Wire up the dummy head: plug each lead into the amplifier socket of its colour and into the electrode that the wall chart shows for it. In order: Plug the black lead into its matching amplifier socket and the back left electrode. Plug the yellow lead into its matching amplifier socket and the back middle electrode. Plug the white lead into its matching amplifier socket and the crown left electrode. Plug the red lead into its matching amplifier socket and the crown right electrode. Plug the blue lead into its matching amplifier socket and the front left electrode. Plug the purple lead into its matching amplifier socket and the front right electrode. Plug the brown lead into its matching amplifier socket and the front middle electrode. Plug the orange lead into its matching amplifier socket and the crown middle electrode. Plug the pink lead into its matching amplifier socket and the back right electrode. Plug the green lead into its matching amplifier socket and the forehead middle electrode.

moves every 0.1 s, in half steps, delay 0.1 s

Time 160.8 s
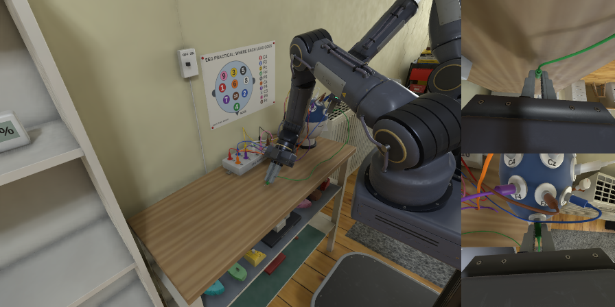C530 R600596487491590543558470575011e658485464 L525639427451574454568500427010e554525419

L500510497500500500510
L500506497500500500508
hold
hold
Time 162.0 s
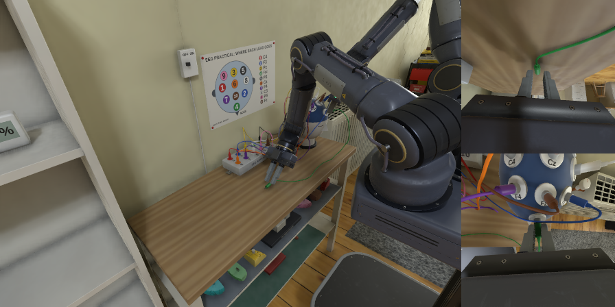C530 R600596487491590543558470575011e658485464 L526639428451574454568500427018e555526420

L521480516493500508500
L516484512493500508500
L510490506495500506500
L506496502496500505500
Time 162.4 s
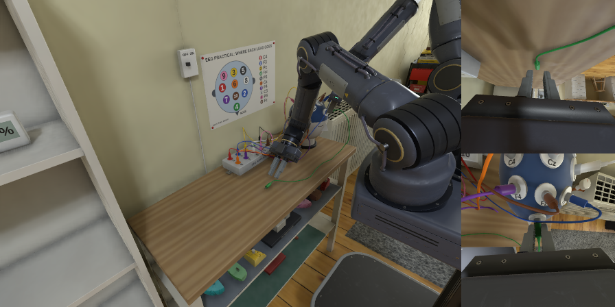C530 R600596487491590543558470575011e658485464 L530635432447569450568500427018e560527422

hold
L500498497
hold
L498500496
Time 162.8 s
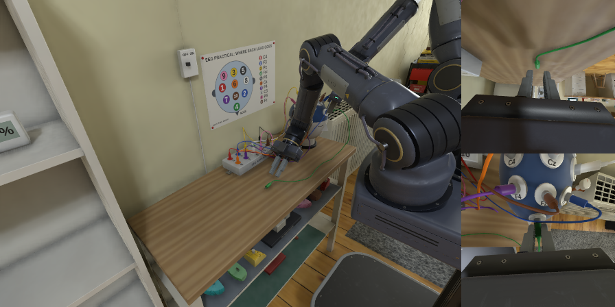C530 R600596487491590543558470575011e658485464 L531635432445567449568500427018e562528423

L487510491501492498500
L478522483501484498500
L471530475
L476530473
